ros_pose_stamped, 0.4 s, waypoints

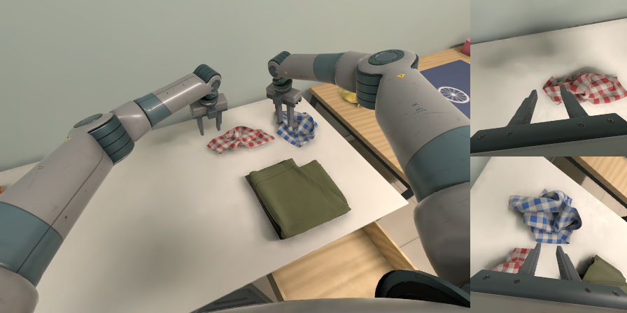R 768 -318 905, -3 -23 -97, -79 -59 16, 40. L 763 4 906, 16 4 -99, 25 -97 0, 60. Base. Head -8 52. Camera 133 -12 1527, 61 -9 -79, -14 -99 0
right_pose: {position: {x: 0.7681, y: -0.3181, z: 0.9054}, orientation: {x: 0.890, y: -0.441, z: 0.040, w: 0.111}}
right_gripper: {position: 0.0402}
left_pose: {position: {x: 0.7630, y: 0.0039, z: 0.9064}, orientation: {x: -0.988, y: -0.125, z: -0.085, w: 0.011}}
left_gripper: {position: 0.0597}
base: {forward: 0.0000, left: 0.0000, turn_left: 0.000}
head: {pan: -0.140, tilt: 0.907}

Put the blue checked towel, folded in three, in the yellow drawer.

right_pose: {position: {x: 0.7598, y: -0.3386, z: 0.8964}, orientation: {x: 0.802, y: -0.584, z: 0.054, w: 0.111}}
right_gripper: {position: 0.0373}
left_pose: {position: {x: 0.7630, y: 0.0039, z: 0.9063}, orientation: {x: -0.988, y: -0.125, z: -0.084, w: 0.011}}
base: {forward: -0.0001, left: -0.0001, turn_left: 0.000}
head: {pan: -0.137, tilt: 0.907}
